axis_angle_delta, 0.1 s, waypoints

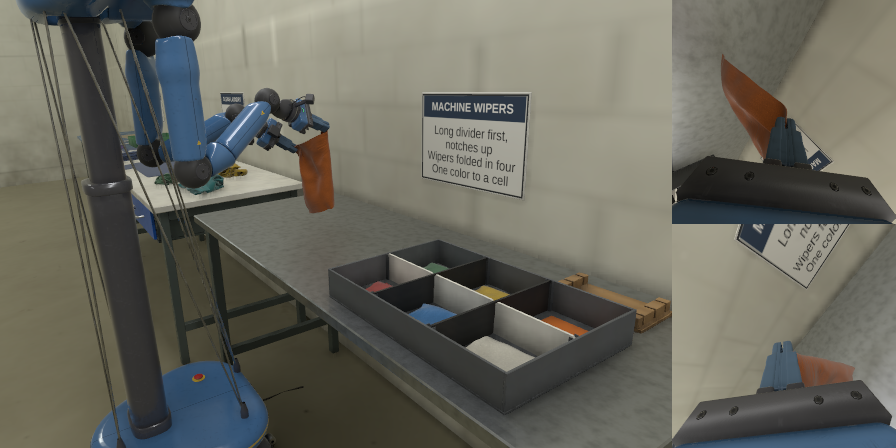R 537 -111 362, 90 10 -42, -24 -67 -70, 2. L 493 36 281, 81 -18 -56, 59 32 74, 2. Base. Camera -255 -1512 512, 48 83 -29, 86 -52 -5

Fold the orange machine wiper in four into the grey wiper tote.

right position: -0.1 -0.2 -0.4; rotation: 0.81 0.59 -0.01 0.3; gripper: 0.0
left position: 0.2 0.3 0.9; rotation: 0.98 -0.18 -0.09 4.3; gripper: 0.0
base: 0.0 0.0 0.0
